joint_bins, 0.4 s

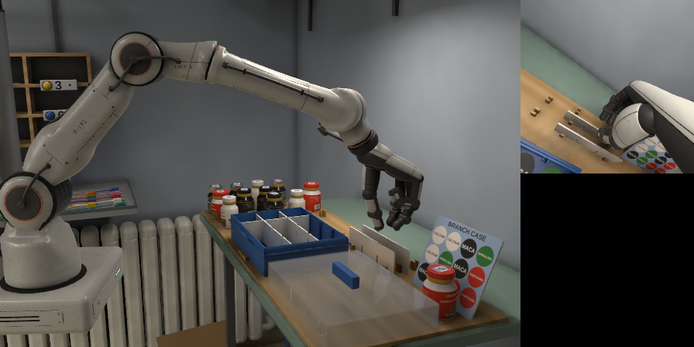R joints 0 34 76 7 41 -39, 812 61 104, 0 1 -100, 96 29 0, 16, tips 21 48 177, 33 85 178, 9 85 178, -14 57 94, -31 55 85. Torso joints 468. Base. Camera 492 -1003 446, 3 98 -21, 100 -3 -1

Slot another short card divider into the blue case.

128 128 129 129 126 128 30 128 128 128 128 128 128 128 128 128 128 128 128 128 128 128 128 128 128 128
